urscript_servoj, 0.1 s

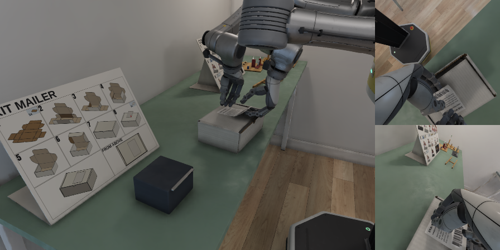R joints 104 20 -104 72 -77 90 -5, 601 19 895, 21 16 -97, -25 -95 -21, 0, tips 18 46 134, 25 55 136, 6 53 134, -11 55 131. L joints 91 43 -89 120 -110 71 86, 512 43 899, 80 -21 -56, 54 -14 83, 24, tips 15 -30 134, 25 -71 135, 6 -71 136, -11 -71 131. Torso joints 660. Base. Camera 405 978 1282, 30 -84 -45, -94 -33 0
servoj([1.8104, 0.3427, -1.8223, 1.2524, -1.3481, 1.5639, -0.0805]) # right
rq_move(255) # right
set_thumb([0.018, 0.046, 0.134]) # right
set_index([0.025, 0.055, 0.136]) # right
set_middle([0.006, 0.053, 0.134]) # right
set_ring([-0.011, 0.055, 0.131]) # right
servoj([1.5941, 0.7482, -1.5547, 2.0908, -1.9133, 1.2433, 1.4965]) # left
rq_move(195) # left
set_thumb([0.015, -0.030, 0.134]) # left
set_index([0.025, -0.071, 0.135]) # left
set_middle([0.006, -0.071, 0.136]) # left
set_ring([-0.011, -0.071, 0.131]) # left
set_torso([0.660])
set_base([0.000, 0.000, 0.0000])

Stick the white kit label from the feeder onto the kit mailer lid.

servoj([1.7838, 0.3247, -1.8336, 1.2435, -1.3642, 1.5434, -0.0698]) # right
set_thumb([0.019, 0.058, 0.130]) # right
set_index([0.023, 0.047, 0.132]) # right
set_middle([0.006, 0.051, 0.133]) # right
set_ring([-0.011, 0.056, 0.131]) # right
servoj([1.5895, 0.7476, -1.5551, 2.0701, -1.8778, 1.2388, 1.4655]) # left
set_thumb([0.016, -0.030, 0.134]) # left
set_middle([0.007, -0.070, 0.136]) # left
